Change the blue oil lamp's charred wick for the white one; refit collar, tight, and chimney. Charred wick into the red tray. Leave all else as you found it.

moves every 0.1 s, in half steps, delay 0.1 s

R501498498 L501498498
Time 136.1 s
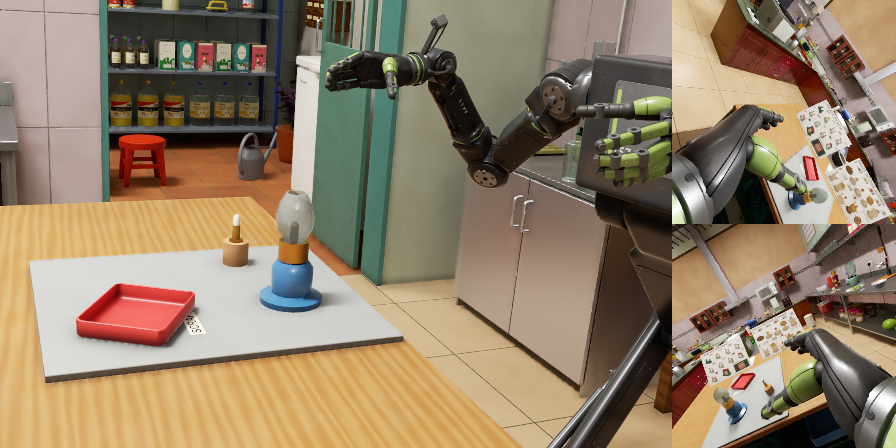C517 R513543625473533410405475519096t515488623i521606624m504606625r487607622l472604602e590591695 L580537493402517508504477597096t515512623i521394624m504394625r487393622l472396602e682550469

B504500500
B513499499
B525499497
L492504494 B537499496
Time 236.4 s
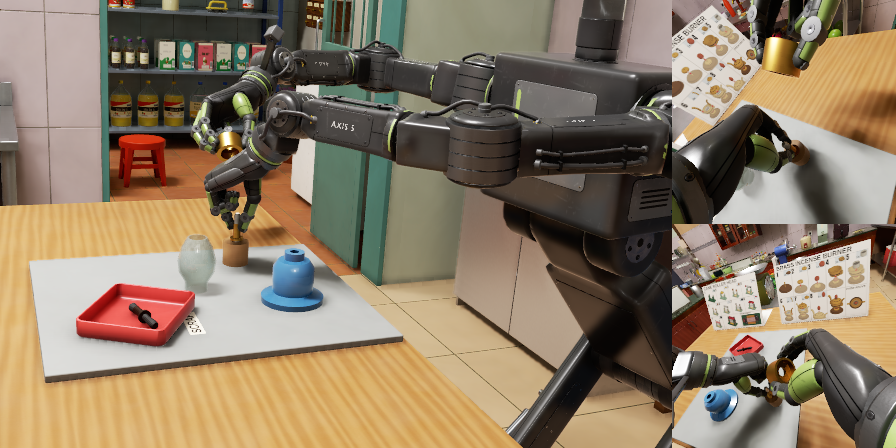C517 R460565576524561424405500470034t515522624i524570625m506572625r490543556l478542551e523542676 L465593559505598517597500475000t514464624i518444626m506456566r490459558l478459553e548545498

L504480500
L505470498
L505460498t504483494m500499498r499499499l500500499
L507452494500506500500
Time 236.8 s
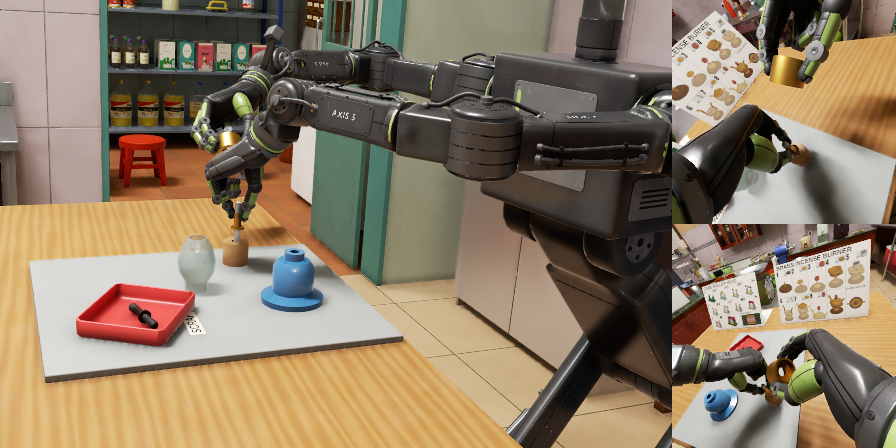C517 R460565576524561424405500470034t515522624i524570625m506572625r490543556l478542551e523542676 L465588559505598517597500475000t515464624i518444626m506456564r490458557l478458552e548542498

L511450487500516500500
Re500502500 L520448473500532500500e507474475
L534452461500546500500e513468464
L541464447500554500500e515478461
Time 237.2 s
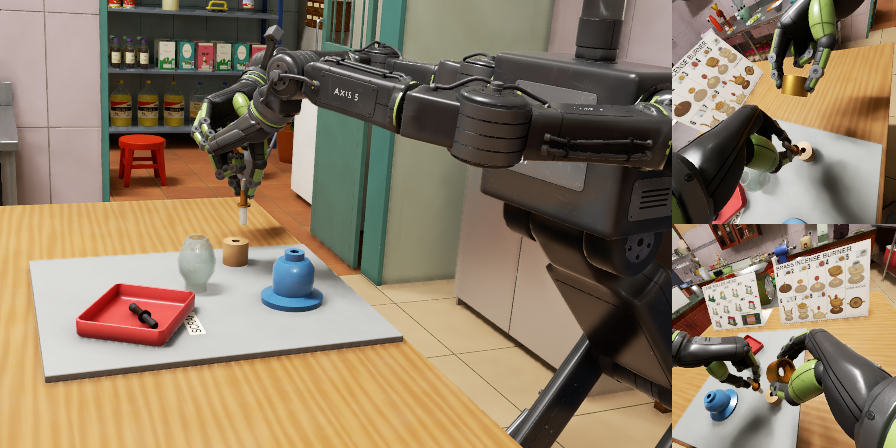C517 R459565576524561424405500470034t515522624i524570625m506572625r490543556l478542551e523542676 L469577553508599515589500453000t515464624i518444626m506455562r489458556l478458551e550537492

L546478440500558500500e516492461
L549490437501560498500e514498469
L551496438501562498500t505482493r500499499e513500475
L551500436501562498500e511504483
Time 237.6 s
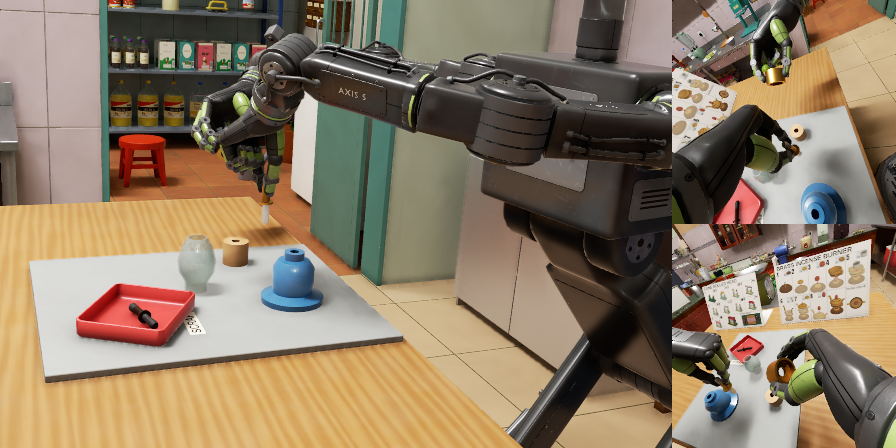C517 R460565576524561424405500470034t515522624i524570625m506572625r490543556l478542551e523542676 L480574540514599510559500419000t515464624i518444626m506455562r490458556l478458551e554535484

L551500436501560498500e503500492
L547498443501554498500e500498500
L541498451500546500500t503484494e497500501
L530506466498532499500
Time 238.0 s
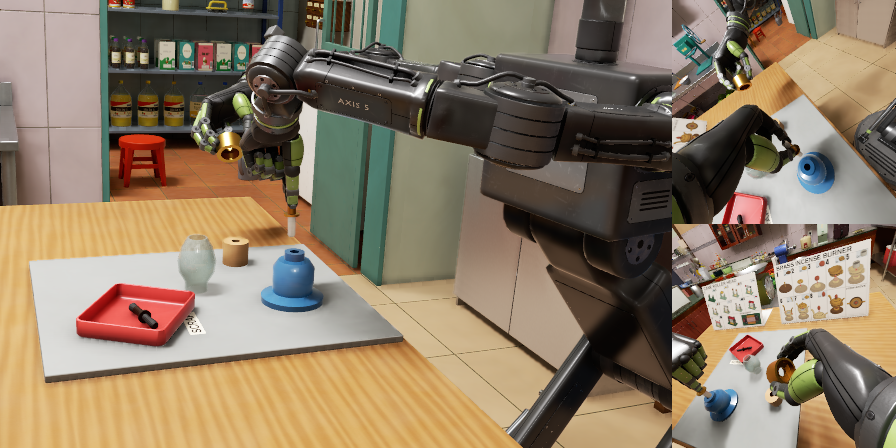C517 R460565576524561424405500470034t515522624i524570625m506572625r490543556l478542551e523543676 L489574527516599505522501403000t517464624i518444626m506455562r490457556l478458551e555535481

L518514479499520497500
L510510491
hold
hold
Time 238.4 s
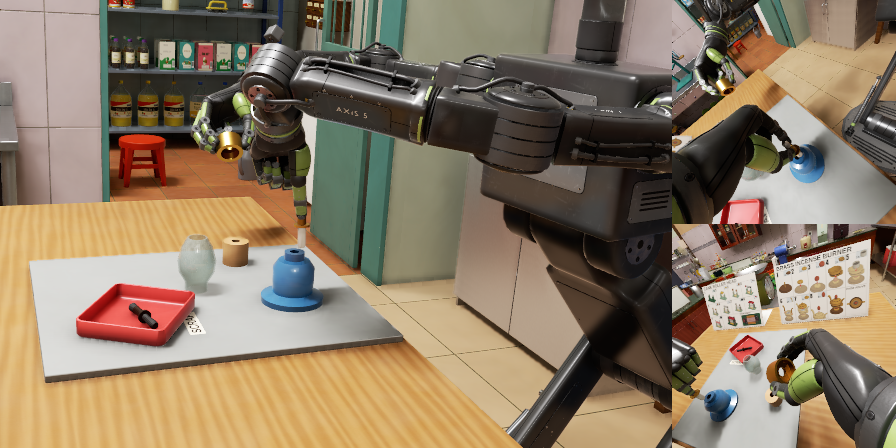C517 R459565576524561424405500470034t515522624i524570625m506572625r490543556l478542551e523543676 L491576524518598503513500401000t517464624i518444626m506455562r490457556l478458551e555537481

L499498497504500506500
L495500496507500509500
L495506496506500507500
L501510498503500503500
